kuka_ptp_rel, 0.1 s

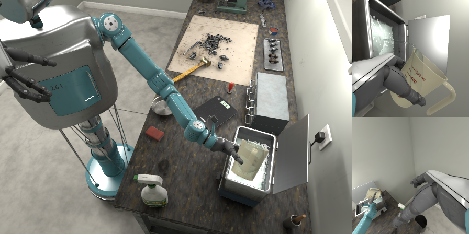R joints 112 32 -56 124 -105 95 -53, 373 -23 627, 26 71 -66, 94 -33 2, 96, tips 15 -12 123, 21 106 124, 4 106 125. L joints 45 23 -26 54 145 34 28, 724 425 285, 96 1 27, -18 -71 68, 81, tips 13 4 125, 21 -92 126, 3 -92 125. Torso joints 501. Camera 882 31 1006, -51 32 -80, 53 85 0

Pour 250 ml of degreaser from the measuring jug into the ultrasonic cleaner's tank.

L: PTP_REL {A1 -0.08, A2 -0.15, A3 0.53, A4 0.05, A5 0.28, A6 -0.37, A7 0.76}
L: GRIP(66.2)
